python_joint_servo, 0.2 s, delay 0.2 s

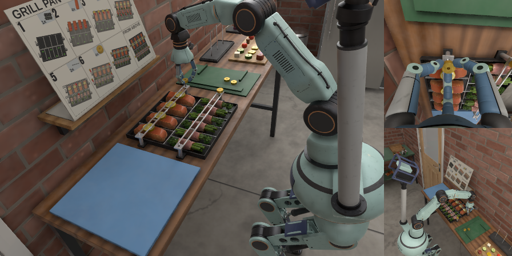R joints 20 28 69 4 72 -168, 537 -195 87, 0 0 -100, -83 56 0, 21, tips 0 -18 146, 17 9 146, -16 10 146. Torso joints 147. Base. Camera 47 810 692, 34 -71 -62, -93 -36 -10
arm.servo_j([0.358, 0.496, 1.199, 0.076, 1.260, -2.924])
arm.gripper.move(0.021)
arm.move_thumb(0.000, -0.018, 0.146)
arm.move_index(0.017, 0.009, 0.146)
arm.move_middle(-0.016, 0.010, 0.146)
torso.move(0.147)
base.move(0.000, 0.000, 0.000)

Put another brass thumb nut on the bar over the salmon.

arm.servo_j([0.356, 0.507, 1.209, 0.077, 1.240, -2.923])
arm.gripper.move(0.006)
arm.move_thumb(0.000, -0.008, 0.142)
arm.move_index(0.004, 0.002, 0.139)
arm.move_middle(-0.004, 0.003, 0.140)
